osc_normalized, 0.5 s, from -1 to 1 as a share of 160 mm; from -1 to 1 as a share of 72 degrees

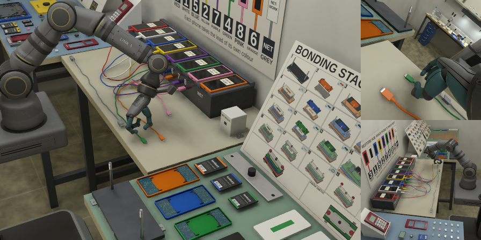R 360 -290 26, 8 -20 -98, -99 -12 -5, 11, tips 15 23 90, 14 56 91, 5 36 62. Base. Camera -89 -1355 802, 41 74 -54, 88 -47 2

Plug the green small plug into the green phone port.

[-0.009, -0.005, -0.142, 0.000, 0.000, -0.021, 0.83, 0.003, 0.031, -0.011, 0.008, -0.032, -0.014, 0.000, 0.001, -0.008, 0.000, 0.000, 0.000]
